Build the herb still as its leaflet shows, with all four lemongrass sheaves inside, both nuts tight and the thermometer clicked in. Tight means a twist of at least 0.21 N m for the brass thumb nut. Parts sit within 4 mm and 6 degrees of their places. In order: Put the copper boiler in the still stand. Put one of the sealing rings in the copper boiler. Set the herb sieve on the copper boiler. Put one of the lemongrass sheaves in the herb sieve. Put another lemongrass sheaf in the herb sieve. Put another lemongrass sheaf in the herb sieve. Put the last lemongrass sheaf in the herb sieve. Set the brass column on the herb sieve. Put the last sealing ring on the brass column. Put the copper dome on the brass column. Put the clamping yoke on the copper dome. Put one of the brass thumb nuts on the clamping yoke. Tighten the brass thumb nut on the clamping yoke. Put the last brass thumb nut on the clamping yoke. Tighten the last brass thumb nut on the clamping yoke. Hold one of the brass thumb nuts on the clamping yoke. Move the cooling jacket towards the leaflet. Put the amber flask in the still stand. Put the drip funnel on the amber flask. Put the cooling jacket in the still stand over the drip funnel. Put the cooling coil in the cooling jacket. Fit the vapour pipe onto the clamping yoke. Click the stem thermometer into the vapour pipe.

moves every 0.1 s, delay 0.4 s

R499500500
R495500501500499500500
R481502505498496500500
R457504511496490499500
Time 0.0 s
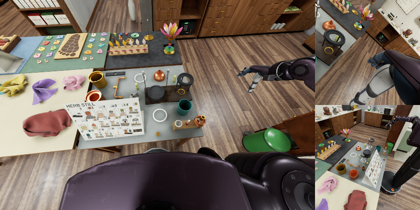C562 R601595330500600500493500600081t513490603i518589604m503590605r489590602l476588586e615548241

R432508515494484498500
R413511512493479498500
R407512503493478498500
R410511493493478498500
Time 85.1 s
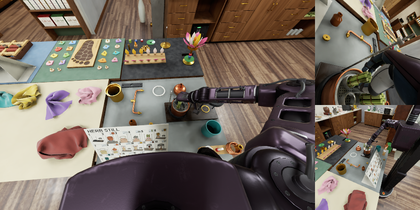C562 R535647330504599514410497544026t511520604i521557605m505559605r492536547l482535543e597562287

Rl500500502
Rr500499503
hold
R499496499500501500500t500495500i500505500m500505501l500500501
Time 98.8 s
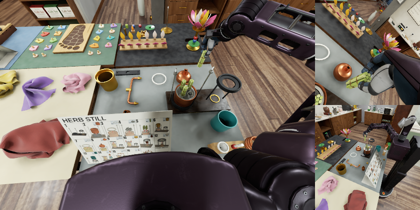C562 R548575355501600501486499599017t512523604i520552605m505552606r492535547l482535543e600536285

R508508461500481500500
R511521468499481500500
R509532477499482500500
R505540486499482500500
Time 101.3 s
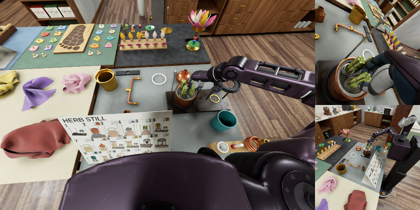C562 R544607331500600502425499566017t512523604i520552605m505552606r492535547l482535543e609548271

Rt500498500i500502500m500502500
Rt500497500i500505500m500504500
Rt500496499i500505500m500505500
Rt500497500i500505500m500505500
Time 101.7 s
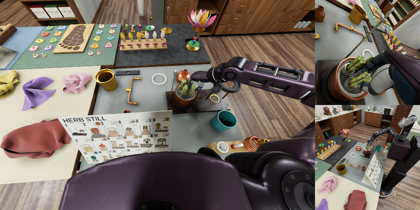C562 R544607331500600502425499566018t512522605i520552605m505553606r492535547l482535543e609548271

Rt501500500m500504500r500498502l501498502
Rr500499505l500498505
Ri500501500l500499503
Rr500500503l500500502
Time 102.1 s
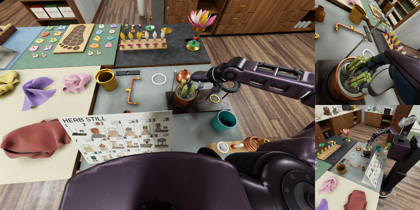C562 R545608331500600502425499566026t512518604i520557605m505557606r492535547l482535543e609548271

Rr500500502l500500501
hold
Rr500500502l500500501
R499488500l500500501
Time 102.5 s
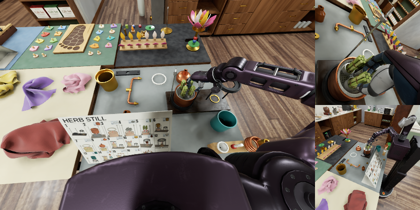C562 R544608331500600502425499566028t513519605i520559605m505560606r492534552l482533546e609548271

R499467501500502500500r500500502l501500501
R499457509500503500500l501500501
R500461524499504500500l500500501
R502477538499505500500l500500502
R503495547500506500500e484493528
R503509550500506500500
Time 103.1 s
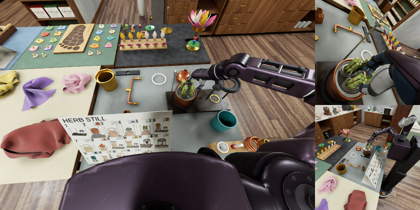C562 R544599332500600502426499567029t513519605i520559605m505560606r492534555l482533548e609546271

R503516550500506499500
R503520549501506499500
R503521549501505500500
R502516538501504500500
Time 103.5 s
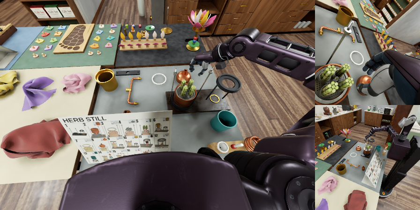C562 R546592348500600501431499572029t513519605i520559605m505560606r492534555l482533550e603543282

R501509518
R500502504
hold
hold
